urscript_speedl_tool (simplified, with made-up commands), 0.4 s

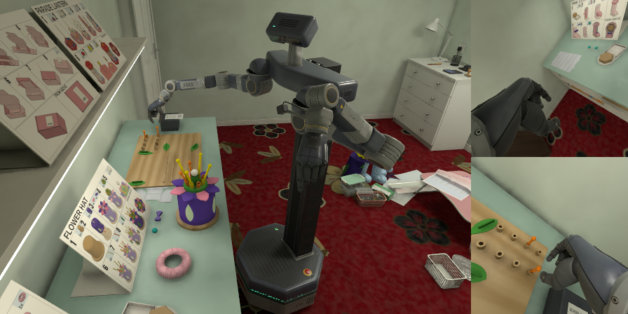R -472 793 1691, 0 100 0, -100 0 -9, 13, tips 15 27 125, 15 67 126, 7 43 74, -10 40 66, -22 39 60. L 185 511 698, 0 100 0, 31 0 95, 26, tips 15 -18 125, 15 -75 126, 6 -44 74, -10 -40 66, -22 -39 60. Base. Camera 1730, 0 53 85, 100 0 0

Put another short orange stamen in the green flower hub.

right: speedl(in_tool([0.003, 0.000, 0.035, 0.00, 0.00, 0.00]), a=5)
right: rq_move(220)
right: set_thumb([0.000, 0.000, 0.000])
right: set_index([0.000, 0.000, 0.000])
right: set_middle([0.000, 0.000, 0.000])
right: set_ring([0.000, 0.000, 0.000])
right: set_little([0.000, 0.000, 0.000])
left: speedl(in_tool([0.000, 0.000, 0.000, 0.00, 0.00, 0.00]), a=5)
left: rq_move(185)
left: set_thumb([0.000, 0.000, 0.000])
left: set_index([0.000, 0.000, 0.000])
left: set_middle([0.000, 0.000, 0.000])
left: set_ring([0.000, 0.000, 0.000])
left: set_little([0.000, 0.000, 0.000])
set_base([0.000, 0.000, 0.000])
